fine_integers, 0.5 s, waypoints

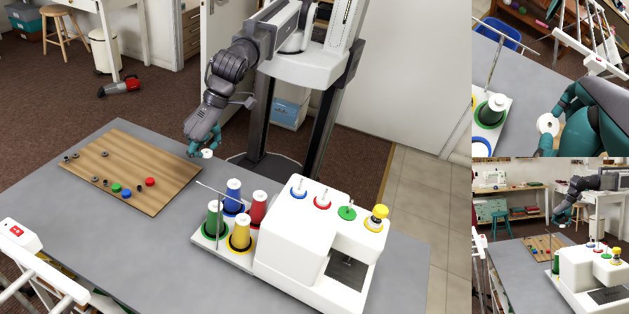R 681 116 237, -13 4 -99, 97 -22 -14, 7, tips 17 27 105, 18 67 105, 7 33 72, -8 29 65, -17 30 58. Base. Camera 1201 523 798, -65 -39 -65, -56 82 6
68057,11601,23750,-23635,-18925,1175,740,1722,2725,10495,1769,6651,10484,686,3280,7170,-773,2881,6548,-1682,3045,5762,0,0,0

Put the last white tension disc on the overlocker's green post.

69440,23771,28244,-20811,-22067,1186,0,1898,3323,10199,1803,6206,10325,686,3280,7088,-805,2902,6430,-1612,3050,5811,2,27,-1
